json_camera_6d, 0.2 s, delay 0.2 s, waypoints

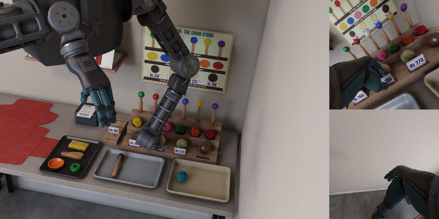R -165 -2 932, -7 85 53, 68 43 -60, 96, tips 15 -12 123, 21 106 124, 4 106 125, -13 107 122. L -37 179 1815, 2 65 76, -17 75 -64, 14, tips 14 -38 125, 21 -67 125, 4 -67 125, -10 -40 66. Base. Camera 1170, 7 -85 -53
{"right": {"position": [-0.165, -0.002, 0.932], "rotation": [0.732, -0.320, 0.602, 0.678, 0.428, -0.597], "gripper": 0.096, "thumb": [0.015, -0.012, 0.123], "index": [0.021, 0.106, 0.124], "middle": [0.004, 0.106, 0.125], "ring": [-0.013, 0.107, 0.122]}, "left": {"position": [-0.037, 0.179, 1.815], "rotation": [0.984, 0.119, -0.130, -0.175, 0.748, -0.640], "gripper": 0.014, "thumb": [0.014, -0.038, 0.125], "index": [0.021, -0.067, 0.125], "middle": [0.004, -0.067, 0.125], "ring": [-0.010, -0.040, 0.066]}, "base": [0.000, 0.000, 0.000]}

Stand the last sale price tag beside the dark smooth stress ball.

{"right": {"position": [-0.165, -0.003, 0.932], "rotation": [0.732, -0.320, 0.602, 0.678, 0.429, -0.597], "gripper": 0.096, "thumb": [0.015, -0.012, 0.123], "index": [0.021, 0.106, 0.124], "middle": [0.004, 0.106, 0.125], "ring": [-0.013, 0.107, 0.122]}, "left": {"position": [-0.037, 0.174, 1.812], "rotation": [0.984, 0.125, -0.126, -0.177, 0.748, -0.639], "gripper": 0.014, "thumb": [0.014, -0.038, 0.124], "index": [0.021, -0.068, 0.126], "middle": [0.004, -0.068, 0.125], "ring": [-0.010, -0.040, 0.066]}, "base": [0.000, 0.000, 0.000]}
